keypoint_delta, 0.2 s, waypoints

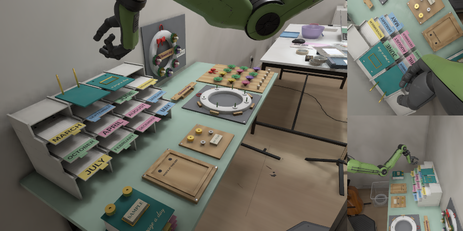R -189 135 578, -90 35 26, 37 93 5, 15, tips 15 32 124, 23 62 125, 6 62 125, -10 40 66. Base. Camera 518, -3 53 85, 100 5 0

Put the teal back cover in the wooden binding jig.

R500511500501505500498496500t500500500i500500500m500500500r500500500 B500500500
